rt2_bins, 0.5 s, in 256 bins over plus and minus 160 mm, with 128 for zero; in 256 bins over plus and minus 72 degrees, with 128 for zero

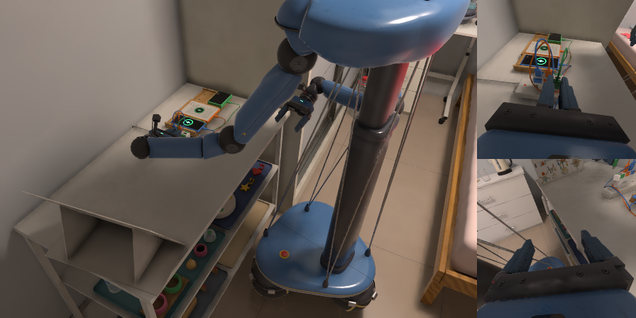R 234 -17 111, 6 91 -41, 100 -6 0, 92. L 532 333 126, 25 -90 -37, -97 -23 -9, 15. Base. Camera -438 1085 1054, 48 -57 -67, -77 -64 -1

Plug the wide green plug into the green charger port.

0 128 128 128 128 128 128 5 134 98 127 124 135 126 255 128 128 128
